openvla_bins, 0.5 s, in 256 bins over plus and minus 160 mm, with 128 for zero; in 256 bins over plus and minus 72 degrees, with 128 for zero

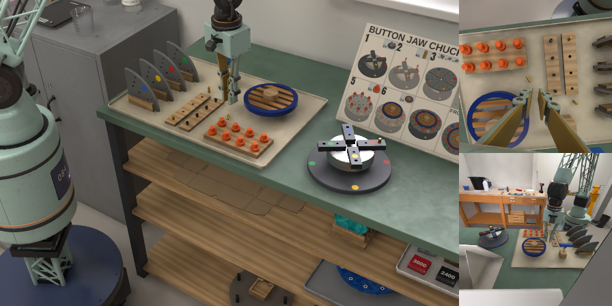R 1 -181 1782, 3 78 62, -66 -45 60, 16. Base. Camera 1025, -4 -78 -62

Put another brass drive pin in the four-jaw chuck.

127 133 119 127 100 106 24 128 128 128
